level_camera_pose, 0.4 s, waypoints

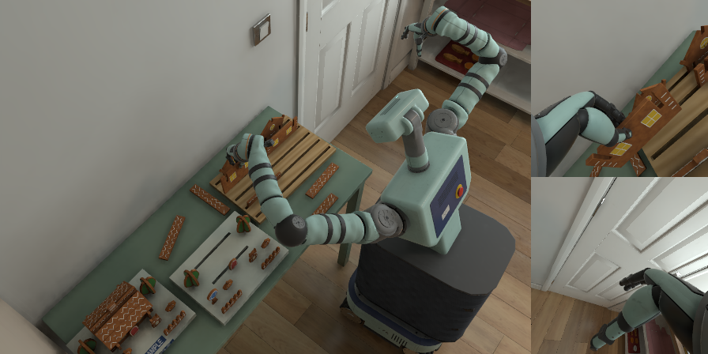R 466 1352 1447, 0 100 0, -41 0 91, 81, tips 13 -10 103, 18 89 104, 3 90 105. L -147 1472 1034, 3 100 -4, 74 -5 -67, 4, tips 13 -31 104, 17 -47 106, 3 -47 105. Base. Camera 1647, -3 83 55, 100 4 0
R616838612500600500459500591081t500500500i500500500m500500500 L463868509503600496574495433004t500500500i500500500m500500500 B500500500

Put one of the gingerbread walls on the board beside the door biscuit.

L456864473513598486575481436000t501491497i500506498m500503499
